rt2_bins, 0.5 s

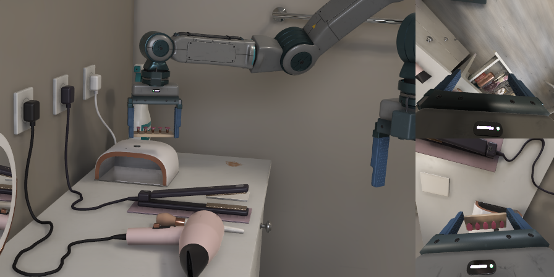R 623 -581 141, 0 0 -100, 89 -46 0, 99. L 724 239 233, 0 0 -100, 0 100 0, 110. Camera 1534 801 499, -60 -77 -22, -79 61 5

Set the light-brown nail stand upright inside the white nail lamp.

0 169 115 144 128 127 78 34 128 128 128 128 128 128 0
